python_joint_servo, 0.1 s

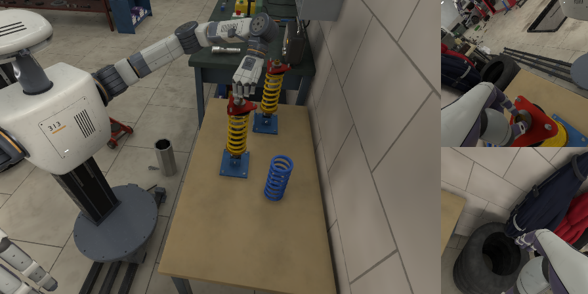R joints 129 51 -84 84 -89 98 -147, 548 -302 493, 0 0 -100, 100 0 0, 96, tips 15 -12 123, 21 106 124, 4 106 125, -13 107 122, -28 104 102. L joints 122 56 -105 64 138 -99 -73, 542 369 353, 1 -1 -100, -2 100 -1, 4, tips 22 -34 124, 15 -61 125, 7 -45 63, -10 -43 56, -22 -41 51. Torso joints 542. Base. Camera 838 -258 840, -35 59 -73, 86 52 0
right.servo_j([2.255, 0.887, -1.472, 1.469, -1.559, 1.702, -2.558])
right.gripper.move(0.096)
right.move_thumb(0.015, -0.012, 0.123)
right.move_index(0.021, 0.106, 0.124)
right.move_middle(0.004, 0.106, 0.125)
right.move_ring(-0.013, 0.107, 0.122)
right.move_little(-0.028, 0.104, 0.102)
left.servo_j([2.123, 0.974, -1.835, 1.117, 2.411, -1.724, -1.269])
left.gripper.move(0.004)
left.move_thumb(0.022, -0.034, 0.124)
left.move_index(0.015, -0.061, 0.125)
left.move_middle(0.007, -0.045, 0.063)
left.move_ring(-0.010, -0.043, 0.056)
left.move_little(-0.022, -0.041, 0.051)
torso.move(0.542)
base.move(0.000, 0.000, 0.000)

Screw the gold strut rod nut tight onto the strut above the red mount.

right.servo_j([2.257, 0.891, -1.471, 1.473, -1.558, 1.703, -2.557])
left.servo_j([2.128, 0.975, -1.835, 1.126, 2.412, -1.731, -1.262])
left.gripper.move(0.000)
left.move_thumb(0.017, -0.064, 0.111)
left.move_index(0.021, -0.030, 0.110)
left.move_little(-0.021, -0.041, 0.051)
